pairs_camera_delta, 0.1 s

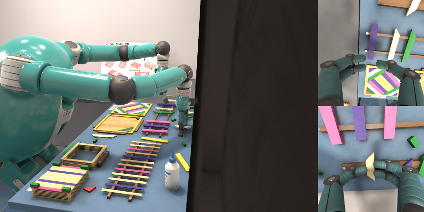R 99 91 1092, 1 94 35, 19 -35 92, 12, tips 0 -16 130, 12 13 131, -12 13 131. L 19 -64 1342, 0 94 34, -14 34 -93, 20, tips 0 19 129, 12 -18 131, -12 -18 131. Base. Camera 1272, 0 -94 -34

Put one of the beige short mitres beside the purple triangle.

R: position x=-6 y=-7 z=-1 rotation rx=+0.0 ry=-2.8 rz=-1.0 grip=-12 thumb thumb_x=+0 thumb_y=+3 thumb_z=-2 index index_x=+0 index_y=-2 index_z=-1 middle middle_x=+0 middle_y=-2 middle_z=-1 | L: thumb thumb_x=+0 thumb_y=+1 thumb_z=+0 index index_x=+0 index_y=+0 index_z=+0 middle middle_x=+0 middle_y=+0 middle_z=+0 | base forward=+0 left=+0 turn_left=+0.0
